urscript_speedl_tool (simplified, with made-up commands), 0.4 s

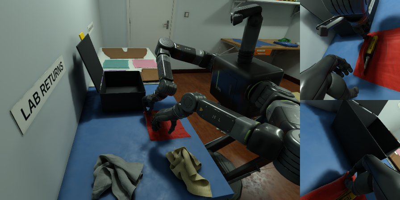R 15 539 723, 0 100 0, -72 0 69, 0, tips 16 41 123, 16 55 124, 7 45 63, -11 43 56, -22 42 51. L 92 485 527, 0 100 0, 83 0 -56, 40, tips 15 -19 124, 21 -75 125, 4 -75 125, -13 -75 122, -28 -77 110. Base. Camera 577, 3 53 84, 100 -5 0

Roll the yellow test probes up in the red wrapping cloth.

right: speedl(in_tool([-0.022, 0.002, -0.022, 0.00, 0.00, 0.00]), a=5)
right: rq_move(255)
right: set_thumb([0.000, 0.000, 0.000])
right: set_index([0.000, 0.000, 0.000])
right: set_middle([0.000, 0.000, 0.000])
right: set_ring([0.000, 0.000, 0.000])
right: set_little([0.000, 0.000, 0.000])
left: speedl(in_tool([0.000, 0.000, 0.000, 0.00, 0.00, 0.00]), a=5)
left: rq_move(149)
left: set_thumb([0.000, 0.000, 0.000])
left: set_index([0.000, 0.000, 0.000])
left: set_middle([0.000, 0.000, 0.000])
left: set_ring([0.000, 0.000, 0.000])
left: set_little([0.000, 0.000, 0.000])
set_base([0.000, 0.000, 0.000])
